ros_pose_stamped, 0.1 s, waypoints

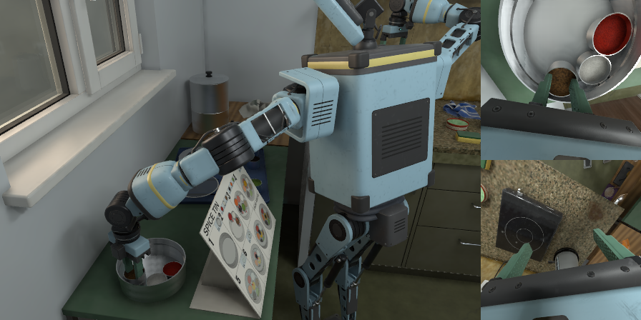R 354 -507 455, 0 0 -100, 0 100 0, 110. L 9 790 71, 0 0 -100, -91 -41 1, 32. Base. Camera -797 912 832, 77 -43 -48, -49 -87 0
right_pose: {position: {x: 0.3536, y: -0.5073, z: 0.4549}, orientation: {x: 0.001, y: 1.000, z: 0.000, w: 0.000}}
right_gripper: {position: 0.1100}
left_pose: {position: {x: 0.0091, y: 0.7902, z: 0.0714}, orientation: {x: 0.839, y: -0.544, z: -0.002, w: 0.002}}
left_gripper: {position: 0.0323}
base: {forward: 0.0000, left: 0.0000, turn_left: 0.000}

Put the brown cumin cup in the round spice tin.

right_pose: {position: {x: 0.3534, y: -0.5073, z: 0.4545}, orientation: {x: 0.001, y: 1.000, z: -0.001, w: 0.001}}
left_pose: {position: {x: 0.0060, y: 0.7904, z: 0.0520}, orientation: {x: 0.839, y: -0.544, z: -0.002, w: 0.002}}
left_gripper: {position: 0.0423}
base: {forward: 0.0006, left: 0.0002, turn_left: -0.001}
